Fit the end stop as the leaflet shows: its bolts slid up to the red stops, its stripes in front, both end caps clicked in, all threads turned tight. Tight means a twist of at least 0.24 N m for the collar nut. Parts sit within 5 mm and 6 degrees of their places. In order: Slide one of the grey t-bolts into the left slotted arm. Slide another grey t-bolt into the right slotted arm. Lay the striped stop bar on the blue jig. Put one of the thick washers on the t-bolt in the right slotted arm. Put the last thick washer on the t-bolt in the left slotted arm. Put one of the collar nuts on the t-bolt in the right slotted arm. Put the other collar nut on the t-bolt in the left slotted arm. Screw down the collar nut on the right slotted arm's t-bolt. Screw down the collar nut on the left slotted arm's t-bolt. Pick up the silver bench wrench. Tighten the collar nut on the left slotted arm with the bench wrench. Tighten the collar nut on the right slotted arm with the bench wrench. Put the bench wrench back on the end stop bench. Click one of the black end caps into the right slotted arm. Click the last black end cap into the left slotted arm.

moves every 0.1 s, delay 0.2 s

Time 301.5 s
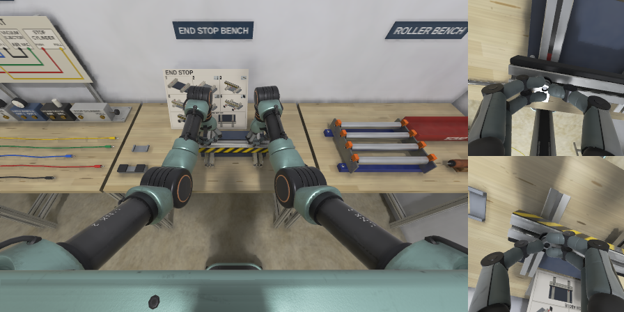C554 R525648377500600500401500488002t500488629i512508631m488507631e538597298 L471648377500600501598500482001t500511629i512491631m488494630e458597298 E500554

R501499498500558500500i500494496 L500499499500558500500
R500499498500557500500 L500499499500557500500
R500499498500557500500 L500499499500557500500
R500499499500558500500 L500499498500557501500
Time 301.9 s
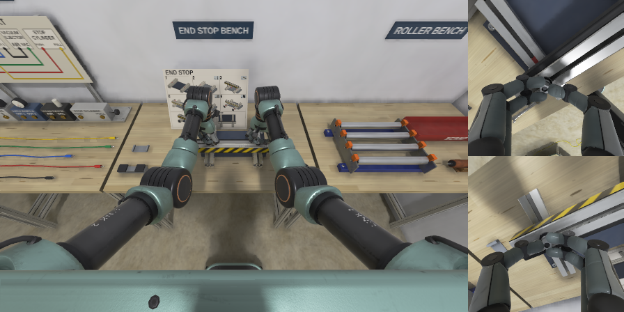C554 R525648377500600501424499565002t500488629i512508631m488507631e538597298 L471648377500600501554500416001t500511629i512491631m488494630e458597298 E500554

R500499499500558500500 L500499498500558501500
R500499498500558500500 L500499498500558500500
R500499498500558500500 L500499498500558500500
R500499498500558501500 L500499499500558500500
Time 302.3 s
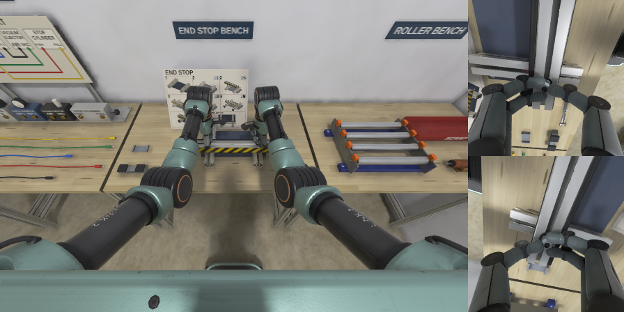C554 R525648377500600501485499599002t500488629i512508631m488507631e538597298 L471648377500600501486501401001t500511629i512491631m488494630e458597298 E500554

R500499498500557501500 L500499498500557501500
R500499498500558501500 L500499498500558501500
R500499498500558500500 L500499498500559501500
R500499499500558500500 L500499499500558500500
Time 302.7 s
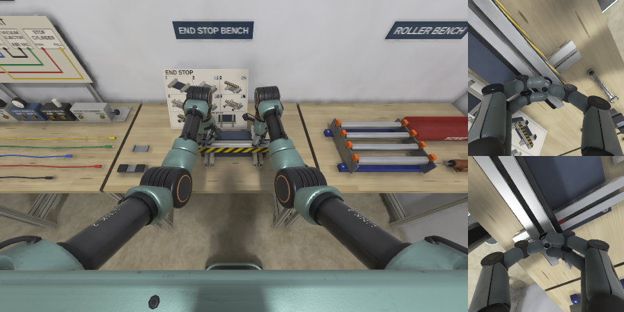C554 R526648377500600501562500578002t500488629i512508631m488507631e538597298 L471648377500600501418500443001t500511629i512491631m488494630e458597298 E500554

R500499499500558500500 L500499499500558500500
R500499499500558501500 L500499499500557501500
R500499498500558501500 L500499499500557501500
R500499499500557500500 L500499499500557501500
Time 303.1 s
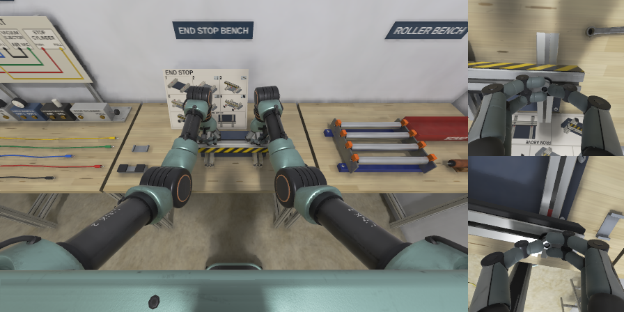C554 R526648377500600500600500497002t500488629i512508631m488507631e538597298 L471648377500600500405500531001t500511629i512491631m488495630e458597298 E500554

R499499499500557500500 L499499498501558500500
R499499499500558500500 L499499498501558500500
R500499498500555501500 L499499498500555500500
R500499498500538500500 L500499499500538501500t500494497i500508496
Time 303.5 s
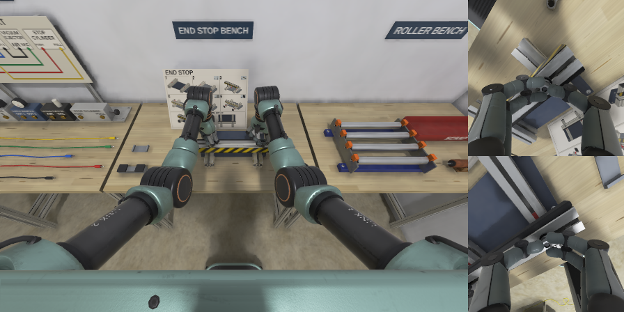C554 R525648377500600500566500425002t500488629i512508631m488507631e538596298 L471648377500600501458499591001t500511629i512491631m488494630e458597298 E500554

R500499499501516500500 L500499499500516500500
R500499499t500505497i500495497m500495497
Rt500504498m500496498
Rt500503498i500496498 Lt500495497i500506496m500504498
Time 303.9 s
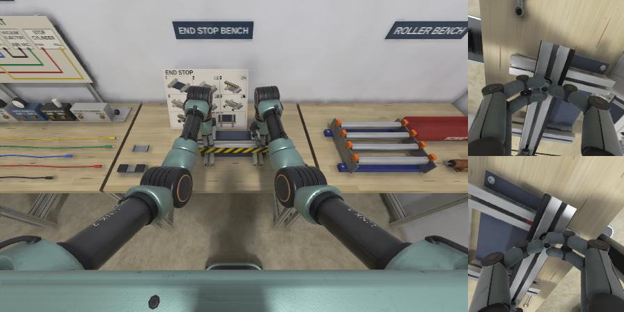C554 R525648377500600500547501412002t500488629i512508631m488507631e538597298 L471648377500600500481500598001t500511629i512491631m488495630e458597298 E500554

R500499499500498500500t500501499i500499499m500499499 L500499499501498500500t500498499i500502499m500501499
R500499500500495500500t500499500i500501500m500501500 L499499499501495500500t500501500i500499500m500499500
R500499500500486500500t500498500i500502500m500502500 L499499499500486500500t500502500i500498500m500498500
R500499499500475500500t500497500i500503500m500504500 L499499498500475500500t500503500i500497500m500497500
R500499498500460500500t500496500i500504500m500505500 L499499498500460500500t500504500i500495500m500496500
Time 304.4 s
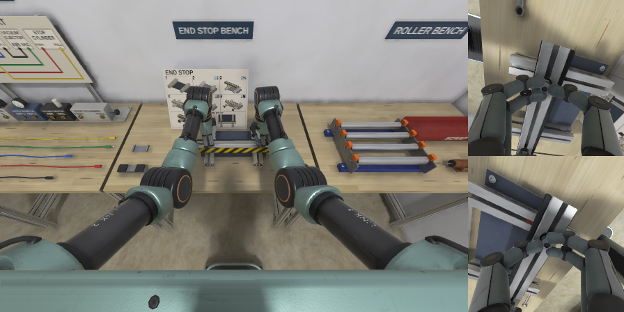C554 R525648377500600500555500416005t500487630i512509631m488508631e538596298 L470648377500600501471499596004t500512630i512490631m488493630e458597298 E500554

R500499498500449500500t500495500i500507500m500509500 L500499498500449500500t500505500i500494500m500491500
R500499498500444500500t500498500 L500499499500444499500t500503500i500494500m500490501
R500499499501442500500i500503500m500504500 L500499499500442499500i500497500m500493501
R500499499501442500500 L499499498500442500500i500499500m500498501
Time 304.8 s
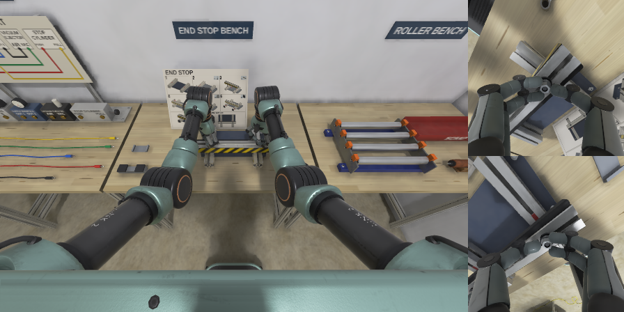C554 R525649377500600500595500468016t500482630i512515631m488515631e539596298 L470648377500600501418500558015t500517630i512484631m488486630e458597298 E500554

R500499498500443500500 L500499498500443500500i500501500
R500499498500442499500 L500499498500442500500m500501500
R500498498500442500500 L500499499500442500500
R500499499500442500500 L500498499500442500500
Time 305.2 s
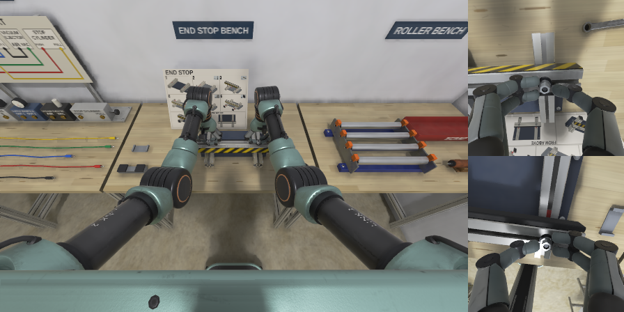C554 R525649377500600500588500548016t500483629i512516631m488516631e538596298 L470649377500600500402500479017t500517630i512484631m488484631e458597298 E500554

R500499499500442500500 L500498499501442499500
R500499498501441500500 L500499498501441499500
R500498498501441500500 L500499498500441500500
R500499498500442500500 L500499498500442500500
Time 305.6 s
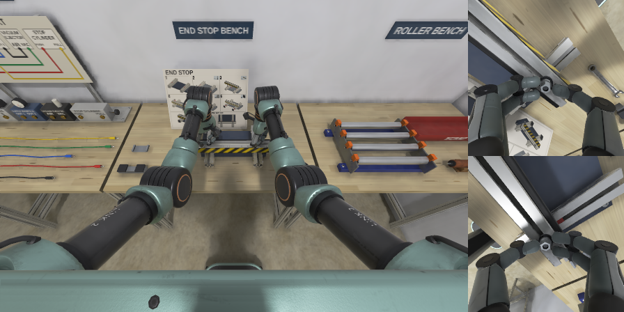C554 R525649377500600500523500597016t500483629i512516631m488516631e538596298 L470648377500600501450501413017t500517630i512484631m488484631e458597297 E500554

R500499499500442499500 L500499499500442500500
R501499499500442499500 L500499499500442499500
R500499499500442500500 L500498499500443499500
R500498498500441500500 L500499498500441500500
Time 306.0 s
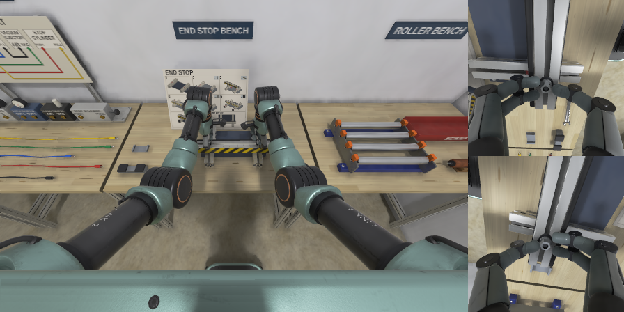C554 R525649377500600500454500589016t500483629i512516631m488516631e538596298 L470649377500600500519500402017t500517630i512484631m488484631e458597298 E500554

R500498498500442500500 L500499498500442500500
R500499498500442500500 L500498498501442500500
R500499499500441500500 L500499498501441500500
R500499499500442500500 L500499499500441500500
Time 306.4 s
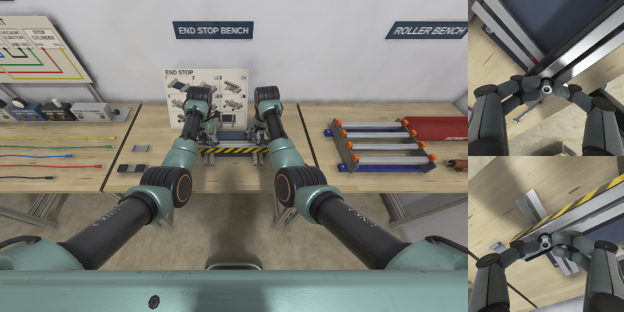C554 R525648377500600500403500525016t500483630i512516631m488516631e538596298 L470648377500600500585500448017t500517630i512484631m488484631e458597298 E500554

R500499499501442500500 L500499499500441499500
R500499498501442500500 L500499499500443499500
R500499498500444499500 L500499498500445500500
R500498498500463499500 L500498498500463500500
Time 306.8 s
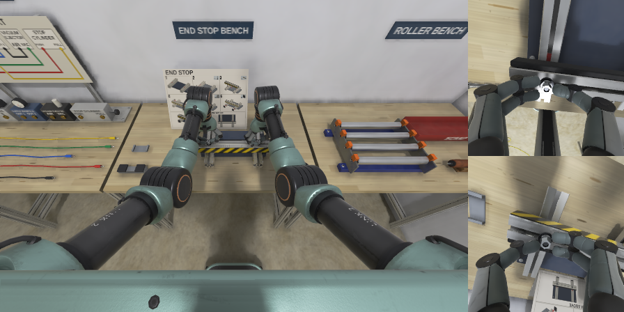C554 R525649377499600500422500437016t500483630i512516631m488516631e539597298 L470649377500600501592499538017t500517630i512484631m488484631e458597297 E500554

L500498498500484500500
R500499498500497500500
hold
R500499499
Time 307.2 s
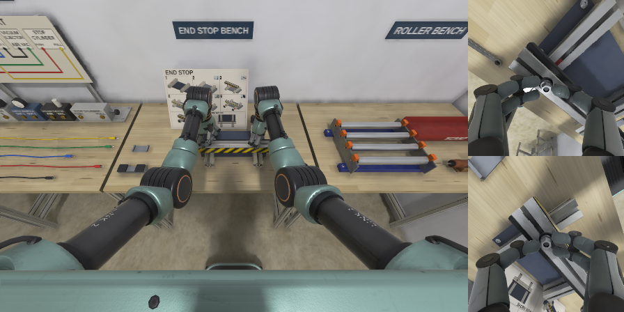C554 R525648377500600500447500415016t500483630i512516631m488516631e538596298 L470648377500600500575500566017t500517630i512484631m488484631e458597298 E500554

L500499499
Rt500505500i500496500m500497500 Lt500497500i500504500m500504500
R501499498500502500500t500506500i500494500m500495500 L500499499500502500500t500495500i500505500m500505500
R501499498500505500500m500495500 L500499498500504500500i500505500m500505500
R500499498500514500500t500504500i500494500m500495500 L499499498500514500500t500496500i500505500m500505500
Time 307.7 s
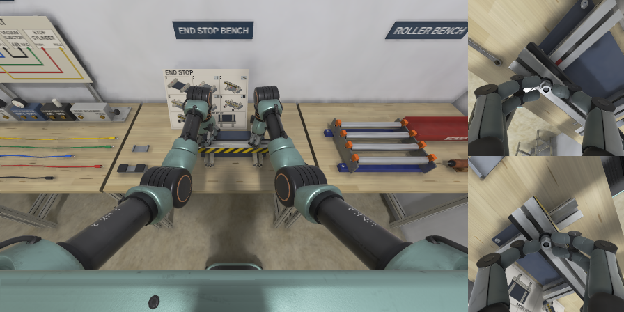C554 R525649377500600500447500415011t500486630i512513631m488514631e538596298 L470648377500600500576500566012t500515630i512486631m488486631e458597298 E500554

R499499498500526500500t500499500i500499499m500495500 L499499498500526500500t500502500i500505500m500505500
R499499499500540500500m500495500 L499499499500540500500i500505500m500501500
R499499499501551500500m500495500 L500499499500551500500i500505499
R500499499501557500500t500503498i500497499m500500499 L500499499501557500500t500496498i500501499m500501499
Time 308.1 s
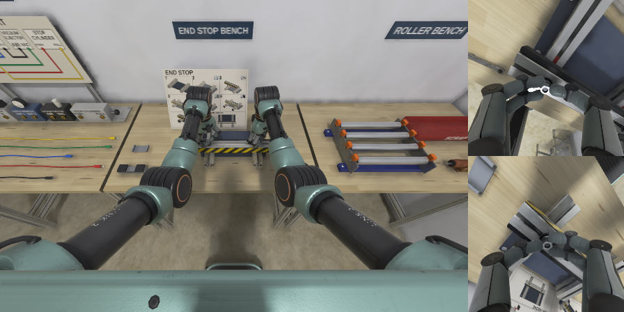C554 R525649377500600500415500447007t500486630i512511631m488509631e538596298 L470648377500600500596500527007t500516630i512492631m488490631e458597298 E500554

R500499498500558501500t500507496i500495498m500499498 L500499498501558500500t500493496i500502497m500505497
R500499498500558501500t500509495i500493497m500497497 L500499498500558501500t500491495i500503497m500506496
R500499499500558500500 L499499499500558501500t500493497
R500499499500557500500m500495497 L499499499500558500500i500504498m500506497
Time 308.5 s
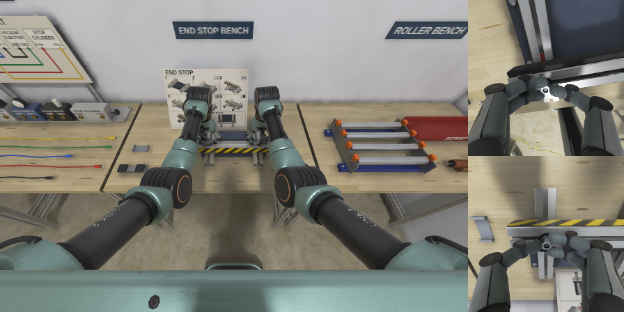C554 R525649377500600500403500525007t500487630i512511631m488509631e538597298 L470649377500600500585501448002t500512628i512494629m488491630e458597298 E500554

R500499499500559500500 L499499499500559500500
R500499499500559500500 L500499499500558500500
R500499499500558500500 L500499499500558500500t500494497
R500499499500558500500 L500499499500558500500
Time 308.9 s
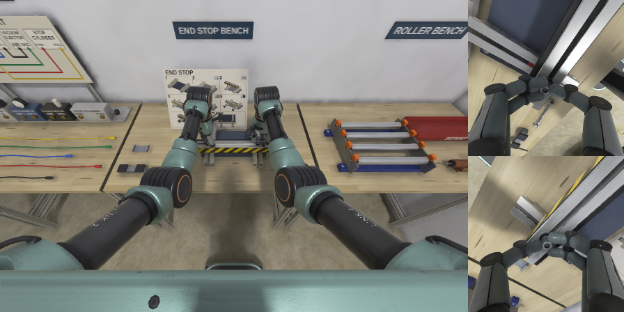C554 R525649377500600500453500588007t500487630i512511631m488509630e538596298 L470649377500600501520501402002t500512629i512494629m488492630e458597298 E500554

R500499499500559500500 L500499499500559500500
R500499499500558500500 L500499498500558500500
R500499499501558500500 L500499498500558501500
R501499499501559500500 L500499498500559501500
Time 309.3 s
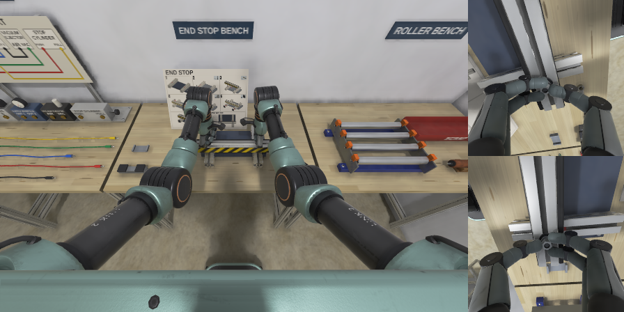C554 R525649377500600500533500594006t500486630i512511631m488509630e538596298 L470649377500600501441501419002t500512629i512494629m488491630e458597298 E500554

R501499499500559501500 L500499498500560500500
R500499498500559501500 L500499498500559500500
R500499498500558500500 L500499499500557501500
R500499498500558500500 L500499499500558501500
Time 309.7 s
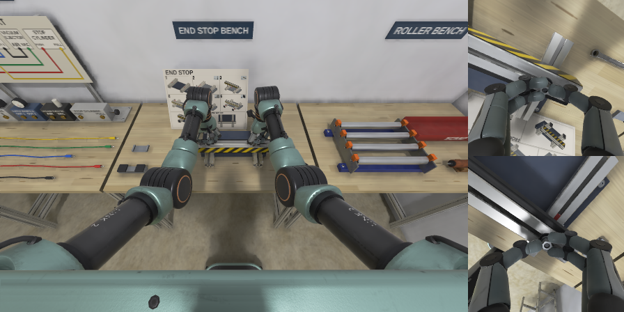C554 R525649377499600500588500548006t500487630i512511631m488509630e539596298 L470649377500600501402501480002t500512629i512494629m488491630e458597297 E500554

R500499498500558500500 L500499498500558500500
R500499498500559500500 L500499498500559500500
R500499498500557500500 L500499498500558501500
R500499499500558500500 L500499498500559501500
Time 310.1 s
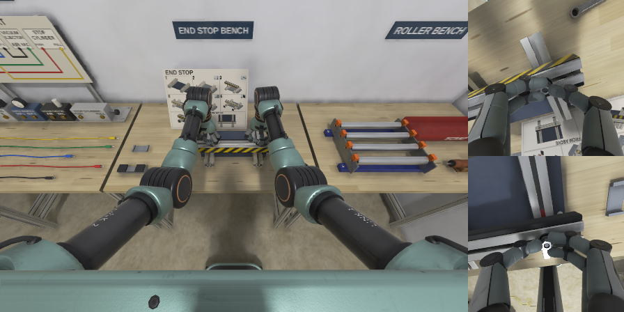C554 R525649377500600500594500467006t500487630i512511631m488509630e538596298 L470649377501600501419500558002t500512629i512494629m488491630e458597297 E500554

R500499499500556500500 L500499499500555501500
R500499499500537500500 L500499499500537500500
R500499498500516500500 L499499499500516500500
Rt500507496m500496498 Lt500495497i500502499
